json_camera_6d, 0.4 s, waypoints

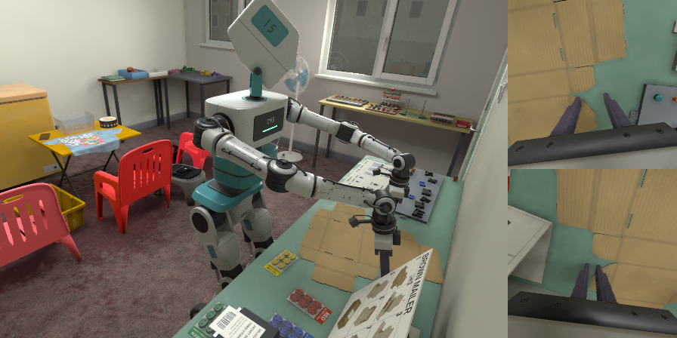R 417 332 973, 18 92 35, 38 -39 84, 16. L 545 207 1251, -5 90 43, 38 -39 84, 55. Base. Camera 1520, 5 -90 -44
{"right": {"position": [0.417, 0.332, 0.973], "rotation": [-0.908, 0.019, 0.419, 0.379, -0.393, 0.838], "gripper": 0.016}, "left": {"position": [0.545, 0.207, 1.251], "rotation": [-0.924, -0.202, 0.323, 0.379, -0.385, 0.842], "gripper": 0.055}, "base": [0.000, 0.000, 0.000]}

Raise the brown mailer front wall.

{"right": {"position": [0.417, 0.356, 0.989], "rotation": [-0.908, 0.018, 0.419, 0.380, -0.389, 0.839], "gripper": 0.000}, "left": {"position": [0.541, 0.233, 1.260], "rotation": [-0.925, -0.203, 0.322, 0.378, -0.386, 0.842], "gripper": 0.000}, "base": [0.000, 0.000, 0.000]}
